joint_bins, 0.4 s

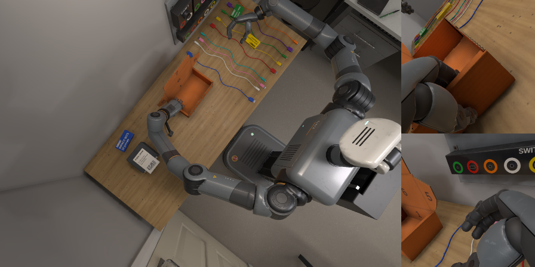R joints 19 56 -11 78 113 -64 -8, 582 -318 970, -20 76 -62, 97 25 0, 45, tips 16 16 123, 26 78 124, 6 78 124, -15 78 121. L joints 70 39 -114 46 -8 52 59, 628 134 853, 11 -6 -99, 12 99 -5, 7, tips 16 -46 122, 26 -70 124, 6 -68 124, -14 -66 122. Torso joints 740. Base. Camera 394 238 2068, 5 -7 -100, -81 -59 0

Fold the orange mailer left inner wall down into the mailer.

128 128 128 128 128 128 128 123 128 128 128 128 128 128 128 128 128 128 128 128 128 128 128 128 128 128 128 71 128 142 128 129 120 128 128 120 128 127 121 128 128 128 128 128
